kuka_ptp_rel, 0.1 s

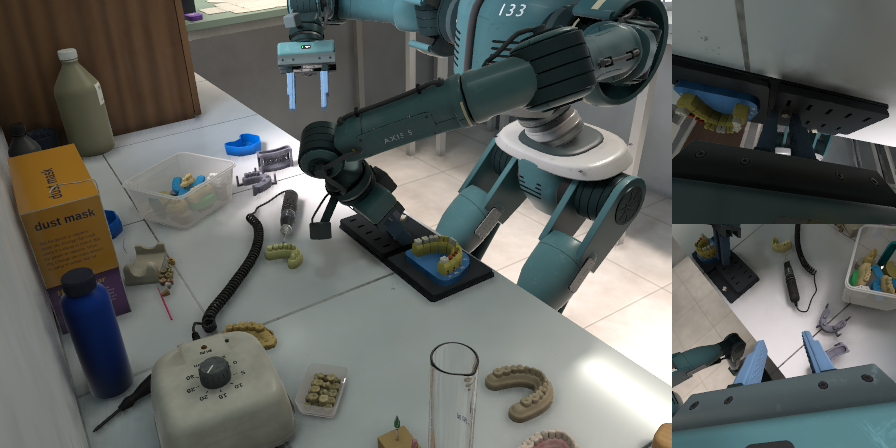R joints 78 76 -68 131 -82 61 -5, 396 -181 142, 32 54 -77, 86 -51 0, 50. L joints 101 25 -121 75 131 -95 40, 431 165 31, -57 0 -82, -1 -100 0, 17. Torso joints 264. Base. Camera 895 838 515, -41 -77 -49, -87 50 -6

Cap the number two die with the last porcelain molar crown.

L: PTP_REL {A1 0.45, A2 -0.20, A3 0.45, A4 -0.72, A5 0.27, A6 -1.06, A7 -0.07}
